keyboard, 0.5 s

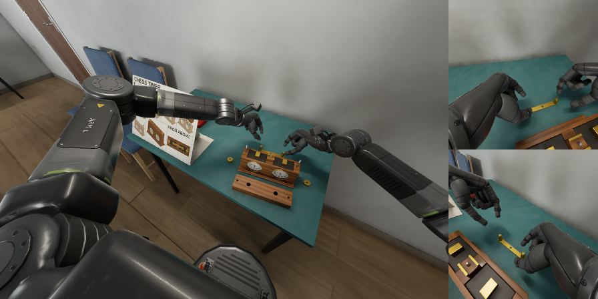R 250 481 409, -49 87 7, 7 -5 100, 16, tips 15 25 125, 15 69 126, 7 43 74, -10 41 66, -22 39 59. L 142 453 467, 50 84 -21, -38 0 -93, 16, tips 15 -25 124, 15 -69 126, 7 -43 74, -10 -40 66, -22 -39 59. Base. Camera 1347, -2 76 65, 100 3 0

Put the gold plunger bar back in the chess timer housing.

R> d7 f13 w17 k1 e15 j3 L> d13 f37 w2
